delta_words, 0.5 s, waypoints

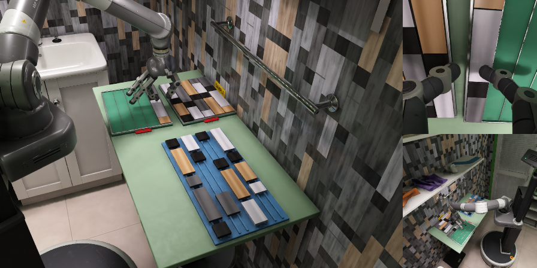R -129 753 1207, -1 100 1, -94 0 -35, 26, tips 0 -26 176, 30 124 157, 0 23 178, -30 125 157. Base. Camera 818, 2 62 79, 100 -3 0

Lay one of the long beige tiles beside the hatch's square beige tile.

R right 94 down 1 near 160 ccw 1 open 1t500500500i500500500m500500500r500500500 B500500500
